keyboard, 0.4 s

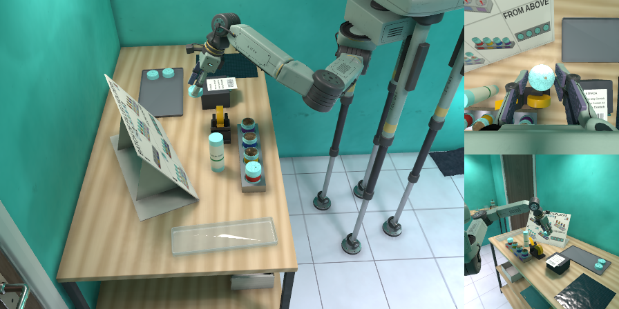R -137 834 1184, -45 89 -3, -8 0 100, 49. Base. Camera 1031, -1 70 71, 100 2 0

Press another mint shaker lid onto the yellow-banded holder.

> d56 r17 s73 q3 x10
